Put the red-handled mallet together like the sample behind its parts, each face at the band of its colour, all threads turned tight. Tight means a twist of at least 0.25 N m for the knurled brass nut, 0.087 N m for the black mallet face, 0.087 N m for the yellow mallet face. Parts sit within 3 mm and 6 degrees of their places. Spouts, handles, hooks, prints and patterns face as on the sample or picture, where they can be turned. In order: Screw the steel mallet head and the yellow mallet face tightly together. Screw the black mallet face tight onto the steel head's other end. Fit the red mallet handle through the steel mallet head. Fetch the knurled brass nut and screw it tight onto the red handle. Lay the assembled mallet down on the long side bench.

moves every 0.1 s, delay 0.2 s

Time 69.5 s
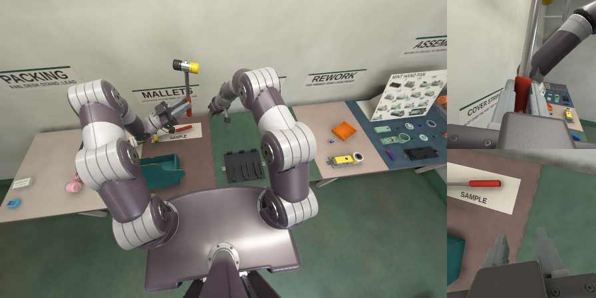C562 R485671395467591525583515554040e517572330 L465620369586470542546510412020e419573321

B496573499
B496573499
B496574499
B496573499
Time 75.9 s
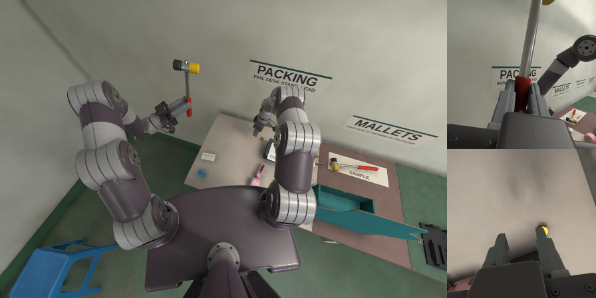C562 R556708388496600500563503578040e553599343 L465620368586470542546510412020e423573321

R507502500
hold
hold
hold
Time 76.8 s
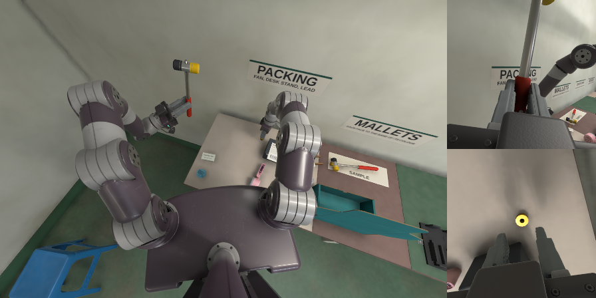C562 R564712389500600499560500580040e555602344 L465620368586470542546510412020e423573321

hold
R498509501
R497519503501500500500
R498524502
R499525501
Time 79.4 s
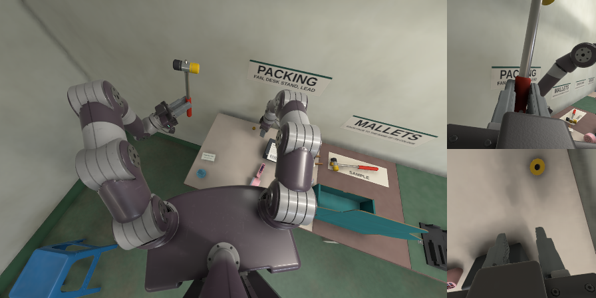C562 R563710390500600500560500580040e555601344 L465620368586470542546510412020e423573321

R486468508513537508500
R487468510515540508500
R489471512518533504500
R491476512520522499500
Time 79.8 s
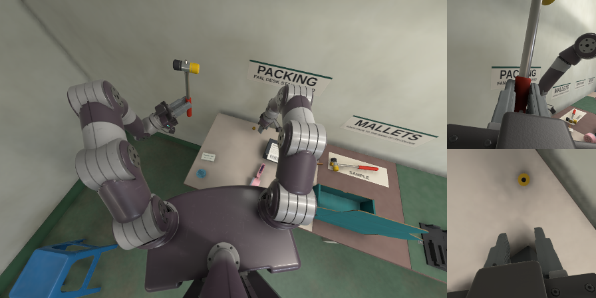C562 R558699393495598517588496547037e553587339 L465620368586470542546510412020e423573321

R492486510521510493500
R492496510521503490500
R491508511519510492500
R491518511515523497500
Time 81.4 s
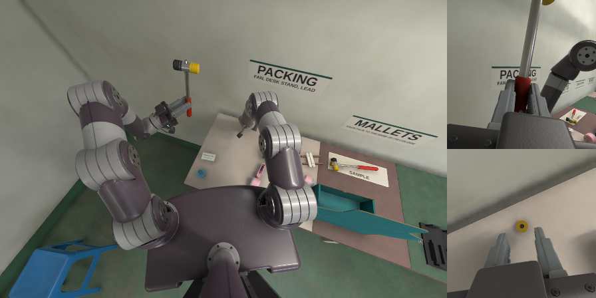C562 R548711406534581547581500442037e533605346 L465620368586470542546510412020e424573321

R509523513
R507517510
R505509505
R502503501
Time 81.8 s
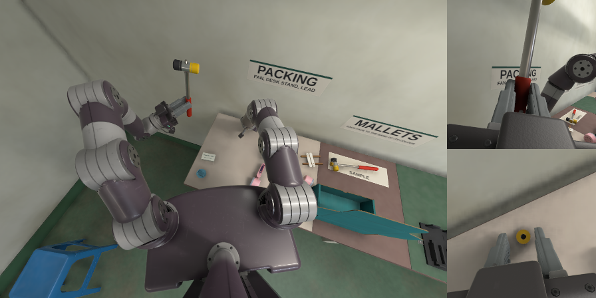C562 R552721411534582547581500441037e535616347 L465620368586470542546510412020e423573321

hold
R500499499
R500499499500499500463
R500499499
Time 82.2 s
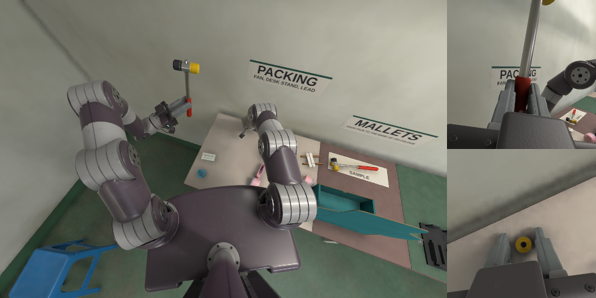C562 R553723412534581547581500442037e536618347 L465620368586470542546510412020e423573321

hold
hold
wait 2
R497490493
R493479486
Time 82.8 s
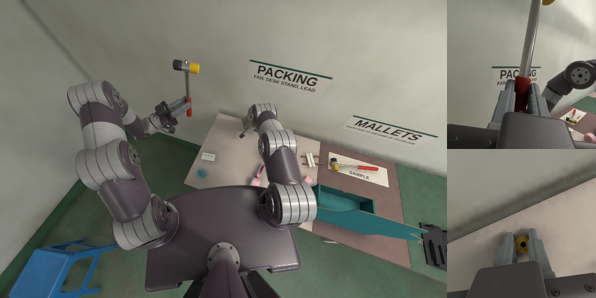C562 R553723412533581547582500442020e536618347 L465620368586470542546510412020e423573321

R491469478498497499500
R491463472496493497500
R488461469496487497500
R484467470497482497500
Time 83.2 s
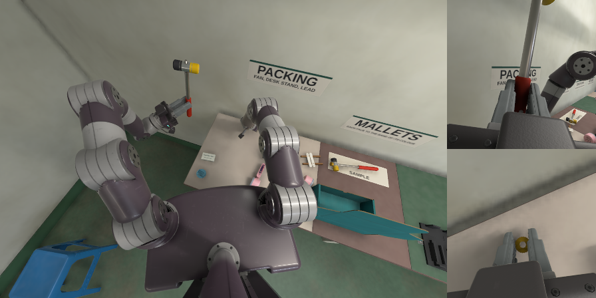C562 R549711405532582548585498447020e534602345 L465620368586470542546510412020e423573321

R478491477499477500500
R474517487501475503500
R478535497502480504500
R485541504502487504500
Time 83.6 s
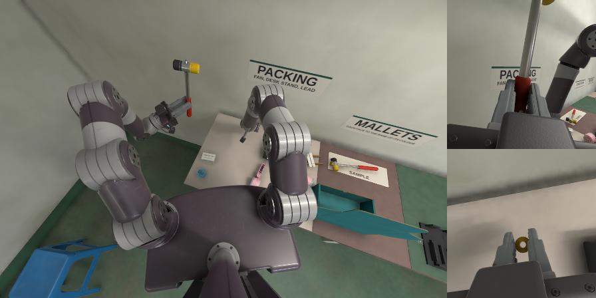C561 R541705396520582554596496472020e533595340 L465620369586470542546510412020e424573322

R492533504501493503500
R497520501
R500508499
hold
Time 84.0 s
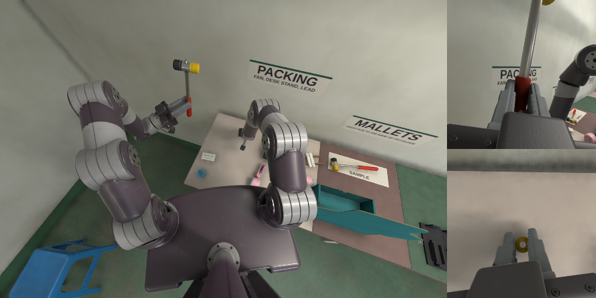C562 R535720397507582557599500488020e534608340 L465620368586470542546510412020e423573321

hold
hold
R500500499
R500502499
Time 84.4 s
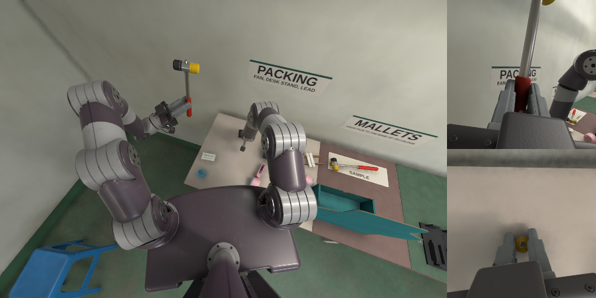C562 R535721398507582557599500488020e534609341 L465620368586470542546510412020e423573321

R500503499
R500504499
R500504499
R500499499
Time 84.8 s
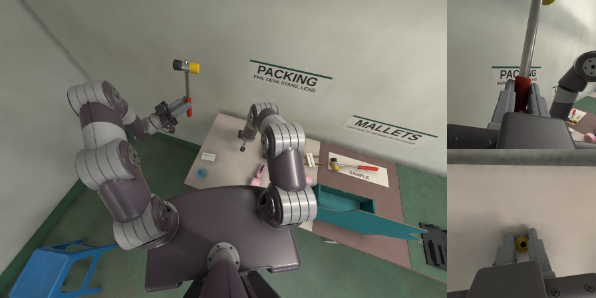C562 R535723398507581558599500488020e534611341 L465620368586470542546510412020e423573321

hold
hold
hold
hold
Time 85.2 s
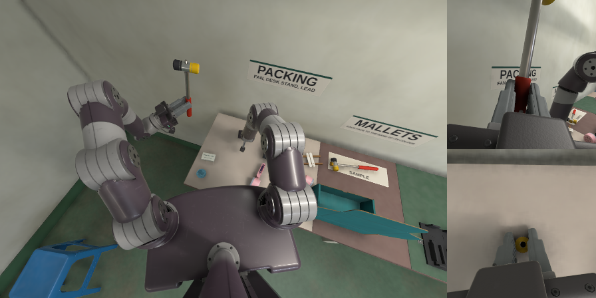C562 R535723398507582557599500488020e534611341 L465620368586470542546510412020e423573321

hold
R501499499500500500518
hold
hold
hold
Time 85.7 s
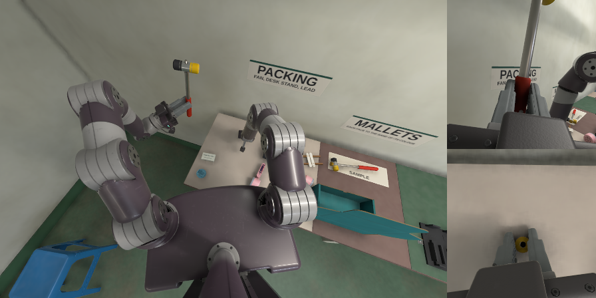C562 R535723398507582557599500488038e534611341 L465620368586470542546510412020e423573321

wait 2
R500487495
R500474492500497498500
R503465492497485491500
R506462494492475485500
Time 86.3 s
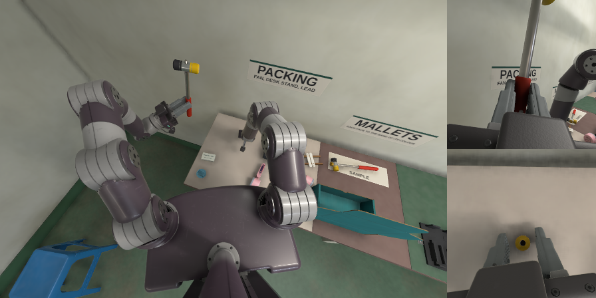C562 R535718396507582557599499490038e534605340 L465620368586470542546510412020e423573321

R502464501485479493500
R495470507479486503500
R490478508478482505500
R488485506481473502500e507507497 Le500501502
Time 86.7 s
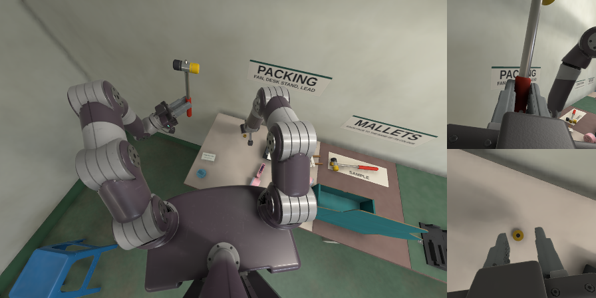C562 R535703397499591541598492520038e538590340 L465620369586470542546510412020e423573321

R489492502488462496500
R495499498494454491500
R498505496496450490500
R501510495496449490500
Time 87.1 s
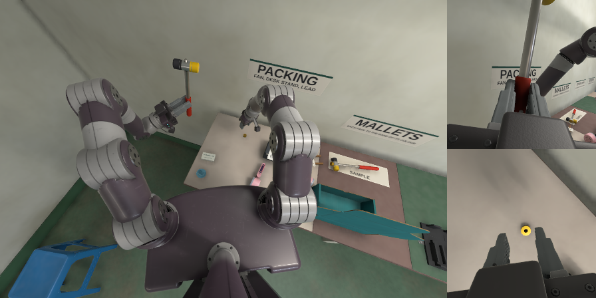C562 R531699398490598519573494568038e539592340 L465619368586470542546510412020e423572321

R504514495496449491500
R507517495495450492500
R509518495495454493500
R510517496496462494500
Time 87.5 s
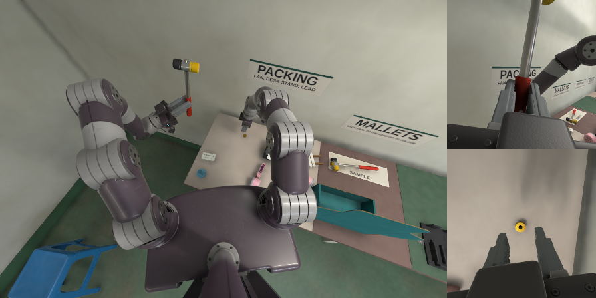C562 R533707396496600504496496600038e538600342 L465619368586470542546510412020e423572321

R506510497498478496500
R502503498
hold
hold
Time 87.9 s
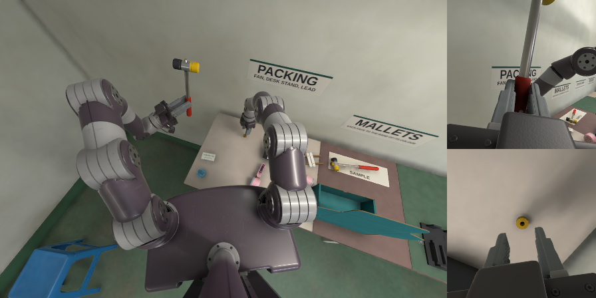C562 R535711395500600500468500595038e538606344 L465619368586470542546510412020e423572321

R500509500500500500500
R500520500
R500526500
R500525500
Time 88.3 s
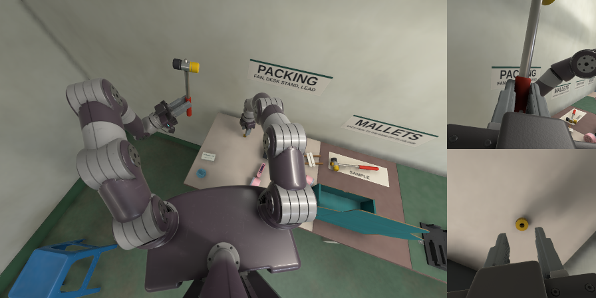C562 R535715396500600500468500595038e538611344 L465619368586470542546510412020e423572321

R500518498
R500510498
R501504499
hold
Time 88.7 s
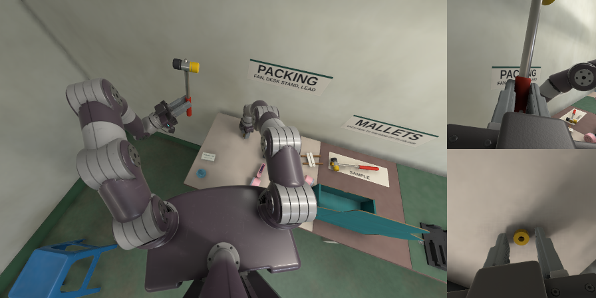C562 R535723396500600500468500595038e538619344 L465619368586470542546510412020e423572321

hold
R500499499500500500462
hold
hold
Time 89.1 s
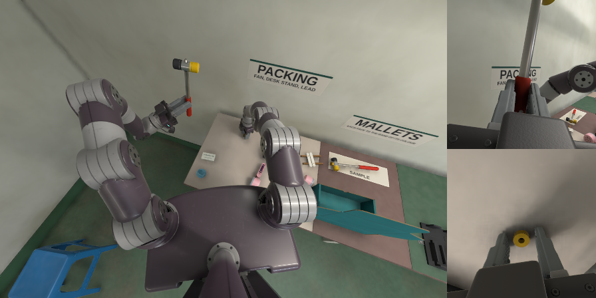C562 R535724396500600500468500595021e538620344 L465619368586470542546510412020e423572321

hold
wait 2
R500486499 L500505496500501501500
R499472497500499500500 L499511494499502502500
R495461488498497501500 L498514493498502502500
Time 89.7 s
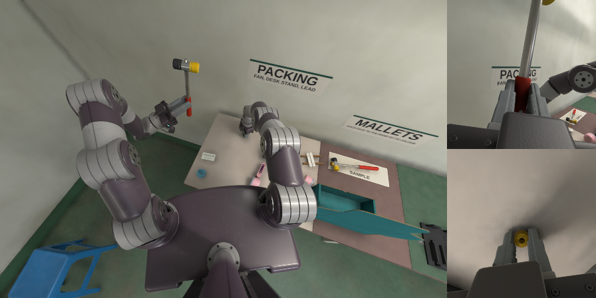C562 R535720396500600500468500595020e538617344 L465621367587471541545510411020e423572321

R490456479496494502500 L498516491498503502500
R487455471494491502500 L498517491498503502500
R486457466493490502500 L499517491498503503500
R487458466494490503500 L499517491499503503500
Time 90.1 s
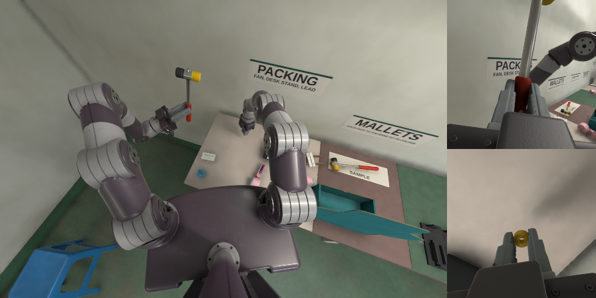C562 R531702387498600495459503591020e536598342 L464628365589476538541509409020e420577322

R489457467495490504500 L499517491499503503500
R491455469497490504500 L499517491498503502500
R492454470498490504500 L499517490498504502500
R492453472499490504500 L499516490499504503500
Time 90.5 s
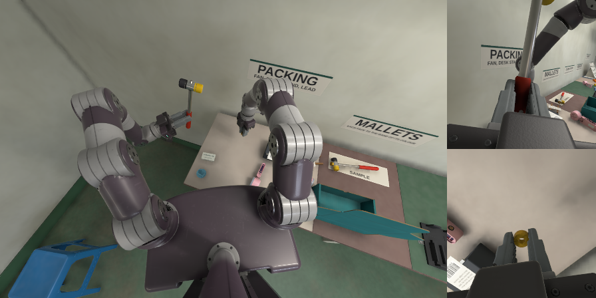C562 R526684373494599491446505584020e535578333 L463636361592480534536509407020e418581323

R492452475501490504500 L499516490499503503500
R492452477503490505500 L499516490499503502500
R491451478504489505500 L500516490499504502500
R489450481506488505500 L500516489499504502500
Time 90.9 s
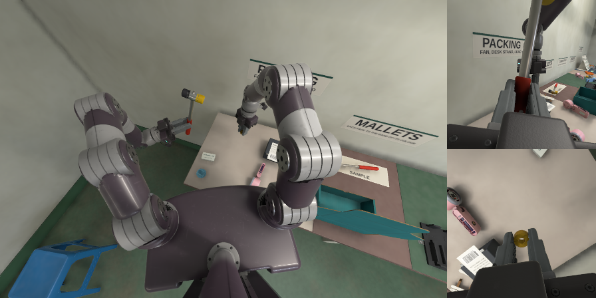C562 R523666364490599493435499576020e535560320 L463643358594484529531509405020e416586324

R488450483508488506500 L499516489500503502500
R485451484509487506500 L499517489500503503500
R481451485510485506500e502474460 L499516489500504503500
R475454486511482506500 L499516489500504502500
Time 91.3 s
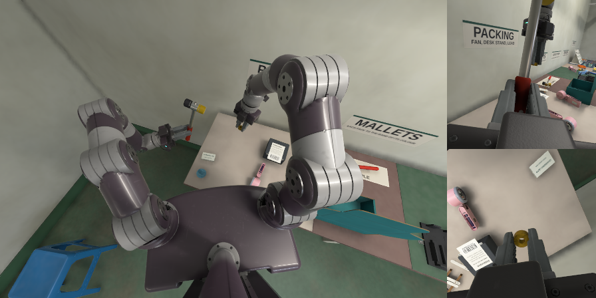C562 R517645357483599503423485562020e536546302 L462651353596488524525510404020e413591324

R470457485511480506500 L499516490500504502500
R464463483510479506500 L500516490499504502500
R460468481509477506500 L500516489500504502500
R456476479507476505500 L499516488500504502500
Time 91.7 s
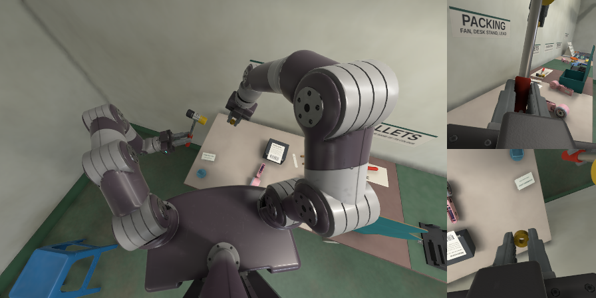C561 R502626350472595513410469531020e537539286 L461660349598492517518510402020e412597325

R454484478505476505500 L499515489500504502500
R456490479503478504500 L499514490500504502500
R463495481501481503500 L500511491500503502500
R478497488500488502500 L501506494
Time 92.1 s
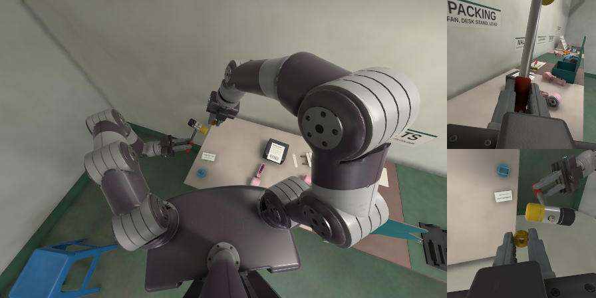C561 R483620342464593509407464498020e536538282 L461667344599495511511511401020e410602325

R493498495
hold
L501498499
hold
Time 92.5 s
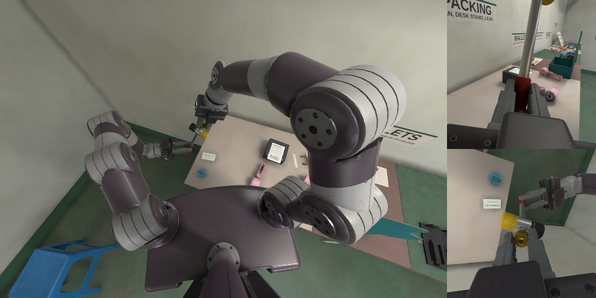C562 R479620340462592506408463491020e534538282 L461668344599496510511511401020e410603325

hold
hold
hold
R502500499 L501498500
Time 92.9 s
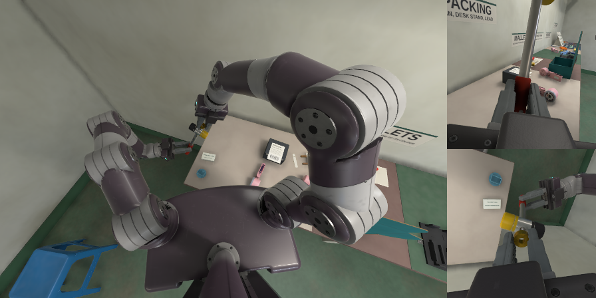C562 R479620340462592506408463491020e534538283 L461668344599496510511511401020e410603325

hold
hold
hold
R498503501
R496508503
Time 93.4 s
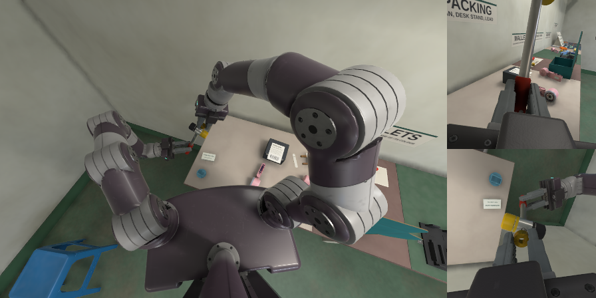C562 R479620340462592506408463491020e534538283 L460668344599496510511511401020e410603325

R495511504500500501500
R495511503
R496510501
R497507500
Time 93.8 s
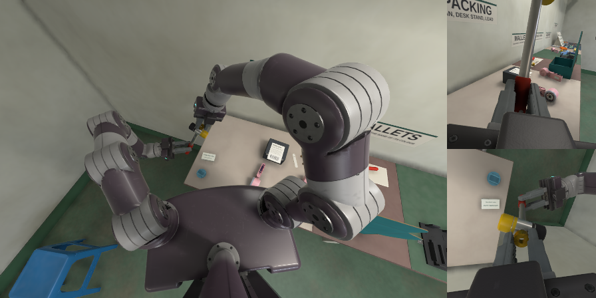C562 R477626342462592506408462491020e532540286 L461668344599496510511511401020e410603325

hold
hold
hold
R501501499491521501500 L502498499501498499500
R501501499482543502500 L502498499502496499500
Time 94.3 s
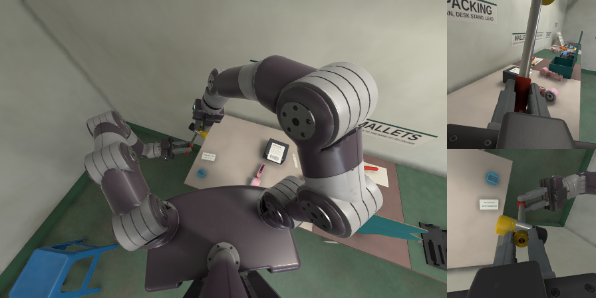C562 R476627342462592506408462491020e531541287 L460668344599496510511511401020e410603325

R501500499479551503500 L501498499503495499500
R501500498479552503500 L501498499503495499500
R501500498479552503500 L502498498502496499500
R501501499479552502500 L502499499502496500500
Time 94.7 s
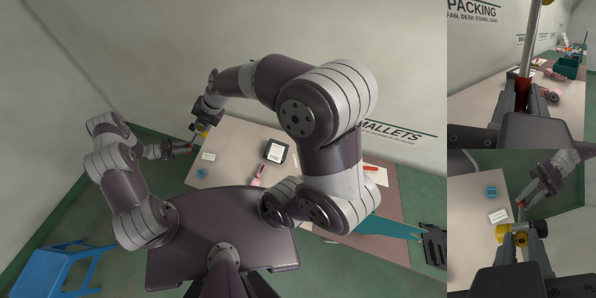C562 R476627342461592506429466561020e531540288 L460668344598495517518514403020e409603324

R501501500479552502500 L501499499503495500500
R501500499479552503500 L501498499503495500500
R501500499479552503500 L502498499503496500500
R501500499479551503500 L502498499503496499500
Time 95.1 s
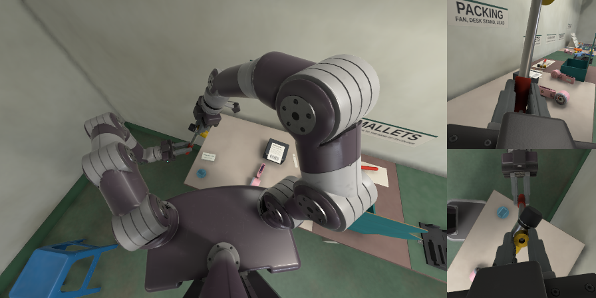C562 R476627342462592506486488598020e530539288 L460668344597494523524516404020e408604323

R501500499479551503500 L502498499503495499500
R501500499479552503500 L502498499503495500500
R501500499479552502500 L501498499503496500500
R501500499479551502500 L501499498502496500500
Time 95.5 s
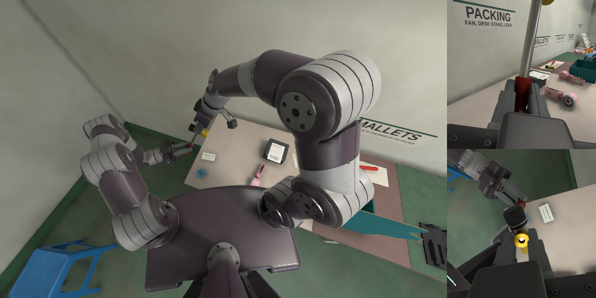C562 R476627342461592506558519579020e530538289 L460668344595493530531519407020e408604322

R501500500479551503500 L501499498503495500500
R501500500479552503500 L502499499503495500500
R501499499479552502500 L502498499503496499500
R501499499479551502500 L502498499503496500500
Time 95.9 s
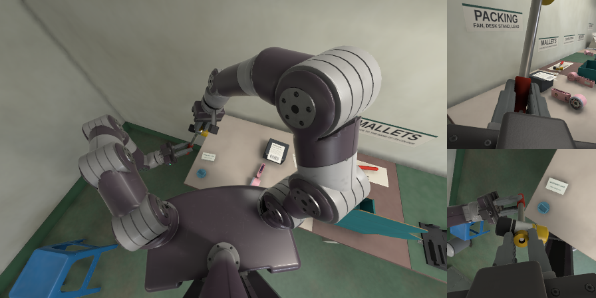C562 R476627342461592505592539508020e530537289 L460668344592492537538521410020e407605321

R501500499479551502500 L501498499503495500500
R501500499479552502500 L501499499503496500500
R501500499479552502500 L501499499503496500500
R502499499479551503500 L501498499503495500500
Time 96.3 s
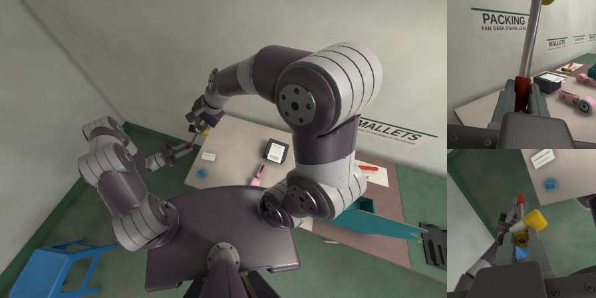C562 R476627342461592506565532431020e530536290 L461668344590490543545523414020e407606320

R502499499479551503500 L501498499503495500500
R501499499479552502500 L501498499503496499500
R501499498478551502500 L501499499503496499500
R501500499479551503500 L501499499503495500500
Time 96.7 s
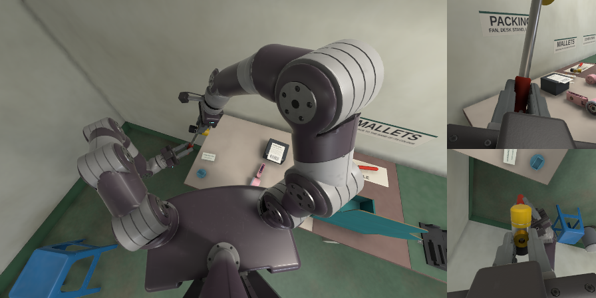C561 R476627342461592506495505400020e529535290 L461668344586488549551526418020e407607320

R501499499479551503500 L501499499503495499500
R501499499480548502500 L502499499503496499500
R501499499488530501500
R501499499496511501500
